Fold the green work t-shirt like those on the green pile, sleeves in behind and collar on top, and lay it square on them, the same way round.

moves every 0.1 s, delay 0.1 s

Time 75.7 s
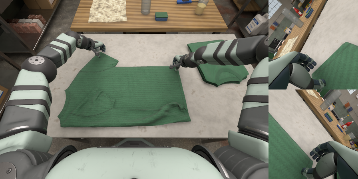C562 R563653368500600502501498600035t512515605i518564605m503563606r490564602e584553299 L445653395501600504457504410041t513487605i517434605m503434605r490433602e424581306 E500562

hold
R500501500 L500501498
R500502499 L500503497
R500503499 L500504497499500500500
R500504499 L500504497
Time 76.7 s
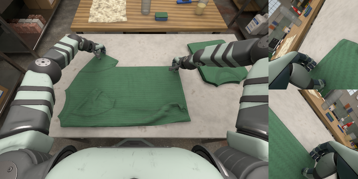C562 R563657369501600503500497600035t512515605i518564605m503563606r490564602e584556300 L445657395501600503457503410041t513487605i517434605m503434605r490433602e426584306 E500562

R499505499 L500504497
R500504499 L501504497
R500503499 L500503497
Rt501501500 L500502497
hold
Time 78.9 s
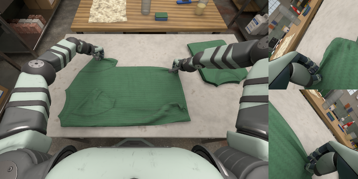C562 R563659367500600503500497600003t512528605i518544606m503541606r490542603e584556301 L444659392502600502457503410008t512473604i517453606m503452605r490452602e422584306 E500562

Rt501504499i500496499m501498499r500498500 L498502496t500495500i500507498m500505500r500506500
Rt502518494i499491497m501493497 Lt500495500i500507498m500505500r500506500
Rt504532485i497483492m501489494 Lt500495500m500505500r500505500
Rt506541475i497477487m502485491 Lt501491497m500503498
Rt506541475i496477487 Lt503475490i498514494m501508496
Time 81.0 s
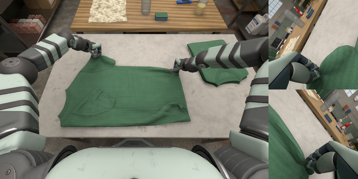C562 R563654364500600505500495600000t512532605i518542606m503540606r490538602e586552298 L443648388500600505459504409000t513468605i518457606m503460605r490461603e412578302 E500562

R500490493502500500500 L500476486503497500500
R500490492503500500500 L501476482503497500500
R500490491503500500500 L501476479503497500500
R500492490503500500500 L501476478503496500500
R500492489503500500500 L500478476503496499500e482496486
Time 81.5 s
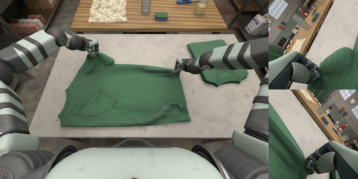C562 R563649360500599510500490599000t512532605i518542606m503540606r490538602e589548295 L444636380500599510465509407000t513468605i518457606m503460605r490461603e401571295 E500562

R500493489503500500500 L501480475503497499500
R500493488503500500500 L500483474502496500500
R500494487502500500500 L501484473502496500500
R500494486 L501485471501495499500
R500495485501500500500 L501486470501495499500
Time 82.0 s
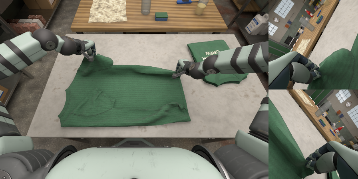C562 R563645355500599515500485599000t512532605i518542606m503540606r490538602e592545292 L444626366500599515472514405000t513468605i518457606m503460605r490461603e392568287 E500562

R501495485502500500500 L501487469501495500500
R501496485 L501489469501495500500
R500497486501500500500 L501492471501496499500
R500498486501500500500 L500495472501496499500
R500499488 L500498474501496500500
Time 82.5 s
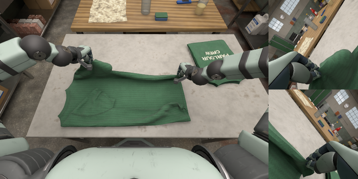C562 R563644347500599517500483599000t512532605i518542606m503540606r490538602e595543288 L445620350500599517481516403000t513468605i518457606m503460605r490461603e386565280 E500562

R500499490 L500500476500497500500e497502496
R500501490 L500503477500497500500
R501501491 L500504479500497499500
R501501492 L500505481
R500501494 L500504486500498500500
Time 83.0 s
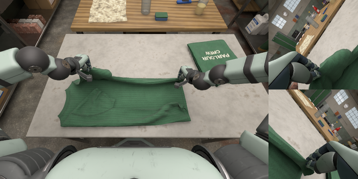C562 R563643343500598517500483598000t512532605i518542606m503540606r490538602e598542286 L445621339500598517487517402000t513468605i518457606m503460605r490461603e384565276 E500562

hold
hold
hold
hold
hold
hold
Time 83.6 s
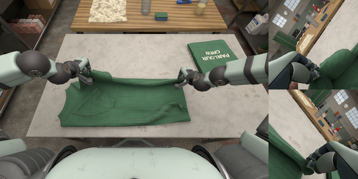C562 R563644341500599517500483599000t512532605i518542606m503540606r490538602e598543286 L445622336500599517488517402000t513468605i518457606m503460605r490461603e383565276 E500562

hold
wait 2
R501500498499500500500 L501501495498500500500
R501501496498500500500 L500502491497500500500
R500501495497500500500 L500504489496500500500
R500501495496500500500 L500505488495500500500
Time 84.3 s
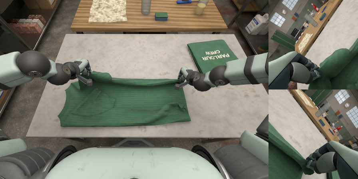C562 R563644341500599516500484599000t512532605i518542606m503540606r490538602e598542286 L445623334500599515488515402000t513468605i518457606m503460605r490461603e383564276 E500562

R500502495496500500500 L500507487494501500500
R500503495496500500500e499501502 L501509487494501500500
R500503495495500500500e499501502 L501511486493501500500
R501504494494500500500 L501512485493500500500
R500505494494500500500 L500513486493500500500
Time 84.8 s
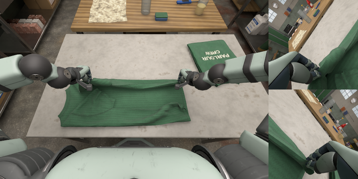C562 R563646338500600508500492600000t512532605i518542606m503540606r490538602e597542286 L445628328500600504487504401000t513468605i518457606m503460605r490461603e383565276 E500562

R500505495495500500500 L500515486493501500500
R500506496495500500500 L500517486494501500500
R500506495495500499500 L500518486495500500500
R500507495495500500500 L500520487496500500500
R500507496496500500500 L500521488496500500500e499514501
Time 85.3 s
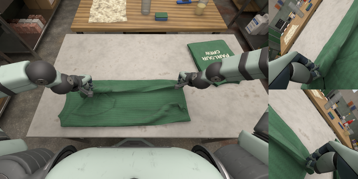C562 R563650336501600496500504600000t512532605i518542605m503540606r490538602e595542288 L445638319500600491486491401000t513468605i518457606m503461605r490461603e383567276 E500562

R501508497496500500500 L500521489496500500500e500514500
R500508497496500500500 L500522490497500500500
R500508497496500500500 L500521491497500500500
R500506497497500500500 L500518492497500500500
R501506497498500500500 L501516493498500500500
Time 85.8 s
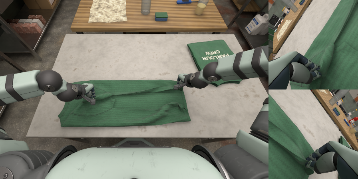C562 R563654334500599489500511599000t512532605i518542605m503540606r490538602e593544291 L445649314500599485486485402000t513468605i518457606m503461605r490461603e383573276 E500562

R501505498498500500500 L501514494498500500500
L500509496
R500500499
L500499499
hold
R500500499
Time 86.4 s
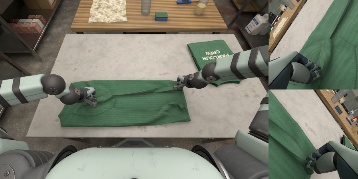C562 R563656334500599487500513599000t512532605i518542605m503540606r490538602e592545292 L445654312500598482487482403000t513468605i518457606m503461605r490461603e383576276 E500562

hold
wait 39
L500500499
R500500499e499501503 Le500500500
Re498500505 L500500499e500498500
Re498499506 L501500499e501495500
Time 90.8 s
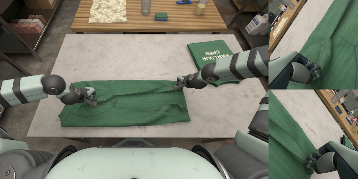C562 R563657334500599487500513599000t512532605i518542605m503540606r490538602e592546292 L445655312500598482487482402000t513468605i518457606m503461605r490461603e383577276 E500562

Re498498507 Le501493500
Re497498508 Le501492500
Re496498508 Le501491500
Re497498508 Le501491500
Re497498507 Le501491500
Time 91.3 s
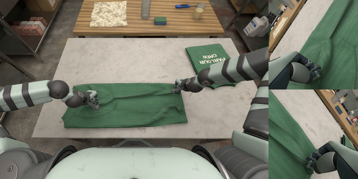C562 R563665334501599486500514599000t512532605i518542605m503540606r490538602e591552296 L445663312499598482487482403000t513468605i518457606m503461605r490461603e384581276 E500562

Re496498507 Le501491500
Re497498506 Le502492500
hold
Re498499503 Le501495501
R501499499 L501498499
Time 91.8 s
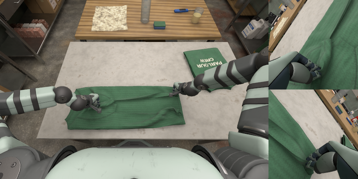C562 R563675334500599487500513599000t512532605i518542605m503540606r490538602e590560298 L445673312499598482487482402000t513468605i518457606m503461605r490461603e384586276 E500562

hold
L500500499
hold
L500499499
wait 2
R500499498498500500500 L500500498499501499500
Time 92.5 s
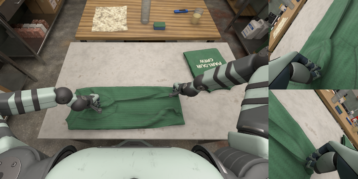C562 R563676334501599487500513599000t512532605i518542605m503540606r490538602e590562299 L445674312499598482487482402000t513468605i518457606m503461605r490461603e384586276 E500562

R500499497497500500500 L500500497498503499500
R500499496497500500500 L499500496498504499500
R500499495496500500500 L499500495498504499500
R500499496496500500500 L499501495498503499500
R500499497 L500501496498502499500
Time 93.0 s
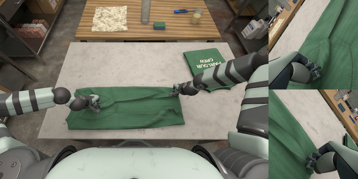C562 R563676332500598481500519598000t512532605i518542605m503540606r490538602e589561299 L445675311500598479481479404000t513468605i518457606m503461605r490461603e384586275 E500562

R500499498499501500500
hold
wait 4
Rt506539476i497477487m502487492r500501500 Lt505462476i496525486m502511493
Rt504527486i498487493m501496495r499507501 L500499499499501500500t503475487i498514493m501501497r499493501
R500500498t501503497i500506499m500512500r499516501 Lt500500498i499493500m500488501r498479502
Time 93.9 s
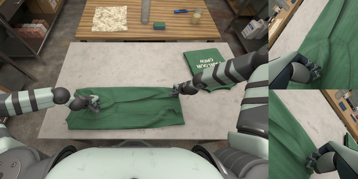C562 R563676332500598479500521598000t512532605i518542606m503540606r490539602e589560299 L445675310501597477479478405000t513468605i518457606m503461605r490461603e383586274 E500562

Rt500487500i500517501m500519500r499521500 Lt500518500i500479499m500473502r499476500
Rt500483501i498519500m501516500 L500500498t499523501i500479499m500476500
R501499498t500482501i498516499m501513499r501510499 Li500483499r502493498
Rt500492500i499507499m501506499 L500499498t500508500i500493500m500495499r501495499
R500499498t500498500i500501500m500502500 L501499498499500500500i500499500
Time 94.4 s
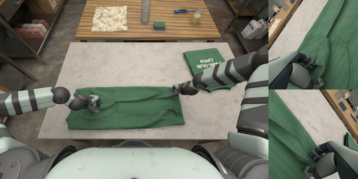C562 R563676331500598479500521598032t513517605i518562605m503561605r489561602e589560299 L444675310500597477479477405040t512487605i517434605m503434605r489437602e383586274 E500562

R500499498t500501500 L501499498
R500500497 L500500497m500501500
R500500496 L500500495
R500499495 L501499493
R501499494 L502499492500501500500
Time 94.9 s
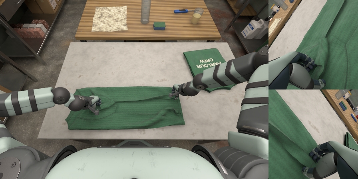C562 R563676330500598479500521598032t513517604i518562605m503561605r490562602e589560299 L445675308500597476479476405040t513487604i518434605m503434605r489434602e383585274 E500562

R501499492 L502500490
R500499491 L502500489
R500499490 L502499488
R500500489 L503499486500501500500
R499500489 L503499485
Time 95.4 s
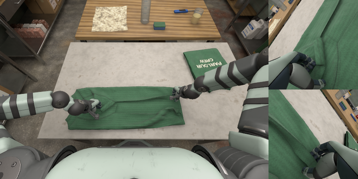C562 R563676326500598479500521598032t513517604i518562605m503561605r490562602e590560298 L446675303500597476478476405040t513487604i518434605m503435605r489434602e382586273 E500562

R500500488 L503500484500501499500
R500499488 L502500485
R500499488 L503500485500501500500
R500499488 L503500485
R500500489 L503499485500501500500
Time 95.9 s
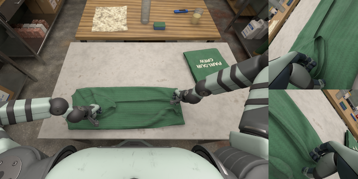C562 R563676320500598479500521598032t513517604i518562605m503561605r490562602e592560297 L447675295500597476476476406040t513487604i518434605m503435605r489434602e381586270 E500562

R500500490 L503499486
R499500490 L503500487
R499499491 L502500489500501500500
R500499493 L502500490500501499500
R500499494500499501500 L502499492500501499500
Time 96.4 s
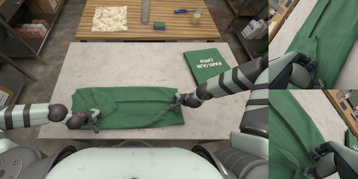C562 R562676315500598479500521598032t513517604i518562605m503561605r490562602e593560297 L448675289500597476475476406040t513487604i518434605m503435605r489434602e380587268 E500562

R500497495500498501500 L502497493500502499500
R500493496500497501500 L502494494500503499500
R499488496500496501500 L501490494500504499500
R499485496500496501500 L500487495501504500500
R500483497500496500500 L501485496501504500500
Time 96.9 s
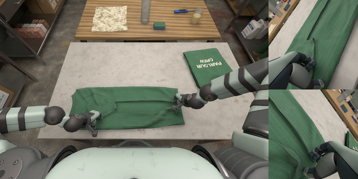C562 R562672313500598479495521598032t513517604i518562605m503561605r490562602e595557295 L449672286501597475469477408040t513487604i518434605m503435605r489434602e378586265 E500562

R500484497500497500500 L501485497500503499500
R500490498500498501500 L500490498
R500496499
R500499499500500500500
hold
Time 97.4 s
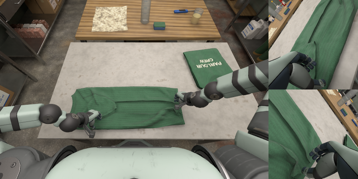C562 R562667313499598479491521597032t513517604i518562605m503561605r490562602e597552292 L449667285501597476466477409040t513487604i518434605m503435605r489434602e377583264 E500562

hold
R500499503501497500500t500498500i500502500m500502500r500502500 L506497501501503500500m500499500
R501498506501494501500t500496500i500504500m500505500r500505500 L513494504501506499500
R501497508501492501500 L516493506501507499500e508503517
R501497509501491502500 L518493507502507499500e509503518
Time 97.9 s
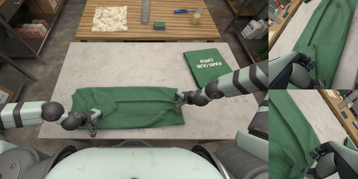C562 R562666315500598480485520597037t512515604i518564605m503564605r490565602e598552291 L453665287500597477461479411041t513487604i518434605m503434605r489434602e379583267 E500562

R501498509502490502500 L520493507502508499500
R500498509502490501500 L521492507502508499500
R500498510502489501500e504502497 L523491507502509498500
R500497511502488502500 L525492506502510498500
R501497511502488502500 L528492506503511498500
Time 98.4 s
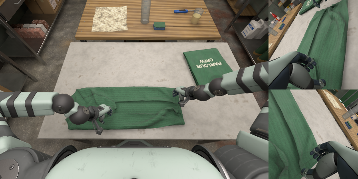C562 R562666320502599483466517593040t512513604i518565605m503566605r490567602e600552289 L464661291499598480447483417041t513487604i518434605m503434605r489434602e385584278 E500562

R501498511502487502500 L530492506503511498500
R501499511502486502500 L531493506503511498500
R500499511502486502500 L532494506503512498500e523503522
R500498510503485503500 L535495505503512498500
R500498510503485503500 L536496503503512498500
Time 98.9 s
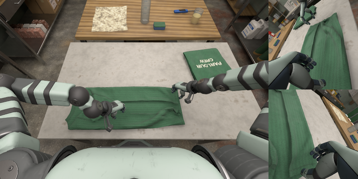C562 R562665327502599487443512581040t512513604i518565605m503566605r490567602e600553289 L481658295499599486430489430041t513487604i518434605m503434605r489434602e397584292 E500562

R501499509502485502500 L538497502503513497500
R500499508502484502500 L540498502503514497500
R500499506503484502500 L542499500502513498500e537507517
R500499505503484502500 L546500499502512498500e541507517
R500500504502486502500 L549502497502512498500e545508514
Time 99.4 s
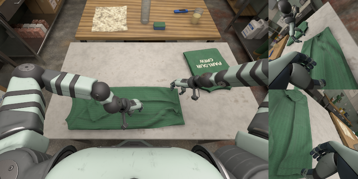C562 R563665332501600492421505561040t512513604i518565605m503566605r490567602e599555290 L503657296500600490414495449041t513487604i518434605m503434605r489434602e415586303 E500562

R500500504502488502500 L551502496503513499500e547508512
R499501504502488501500 L553503495503513499500e549508509
R499502503501489501500 L552504494502512498500e548508504
R499502503501489501500 L549505494502512498500e544507501
R499502503502489501500 L546505494502512498500e542506498
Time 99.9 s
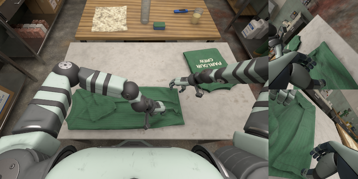C562 R562666334500600495410502544040t512513604i518565605m503566605r490567602e597558293 L528659294500600494405498468041t513487604i518434605m503434605r489434602e441590308 E500562

R499503502502490500500 L542506494502512498500e538506496
R500504501501490500500 L537506494502511498500e533504495
R499504501501490501500 L530505495502510498500e528504494
R499504501501491501500 L524506496502509499500e523504494
R499504501501491501500 L520507497501506499500
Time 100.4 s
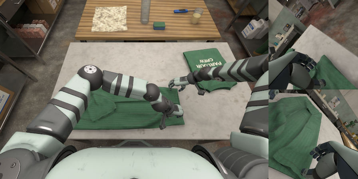C562 R562668336499600497403500525040t512513604i518565605m503566605r490567602e594562295 L550663292502600498401502489041t513487604i518434605m503434605r489434602e460592306 E500562

R499504501501491501500 L517508497501504500500
R499504500501492500500 L515509498501503500500
R500503500501493500500 L512510498
R500503499501493500500 L510510498501502499500
R499503499501494501500 L508509497
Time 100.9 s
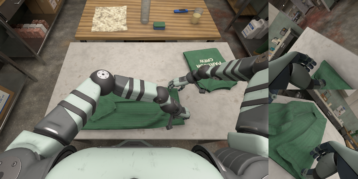C562 R563670337498600499400498508040t512513604i518565605m503566605r490567602e592566298 L560668291502600499400502497041t513487604i518434605m503434605r489434602e470594303 E500562

R499503499501495501500 L506508498500502500500
R499502499501495500500 L505507498500502500500
R499501499 L502504499
hold
hold
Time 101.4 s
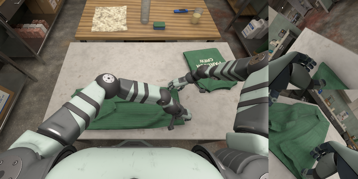C562 R562672337498600500400498500040t512513604i518565605m503566605r490567602e590568299 L563672291503600500400503501041t513487604i518434605m503434605r489434602e474596300 E500562

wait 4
R498499499 L498499499
hold
hold
hold
R498500498 L498501499
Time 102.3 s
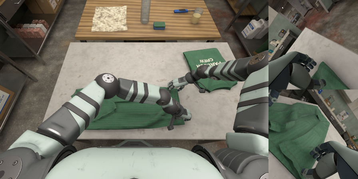C562 R562672337498600500400498500040t512513604i518565605m503566605r490567602e590568299 L563672291503600500400503500041t513487604i518434605m503434605r489434602e474596300 E500562

R496502498 L497503500
R495504499 L496504500
R495505500 L495505500
R496506499 L496506499
R497506498 L497506499
